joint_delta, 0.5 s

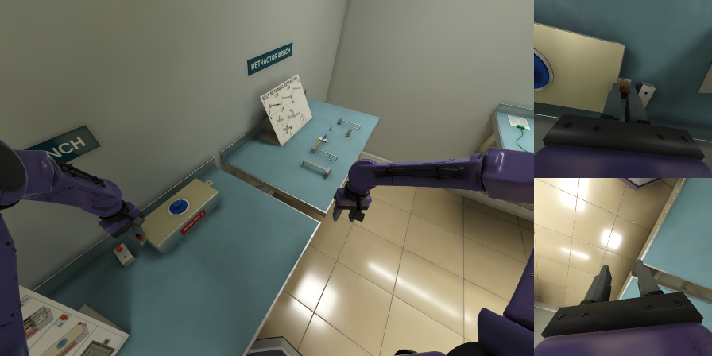R joints 130 45 24 105 -50 -62 59, 488 -306 952, 0 0 -100, 13 99 0, 44. L joints 129 13 -15 94 19 -41 37, 497 402 921, -2 -2 -100, -80 60 0, 14. Torso joints 821. Base. Camera 131 -7 1538, 69 -6 -72, -9 -100 0

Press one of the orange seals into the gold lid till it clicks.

R499499501499501500500500 L475505507488498516494486 B500500500
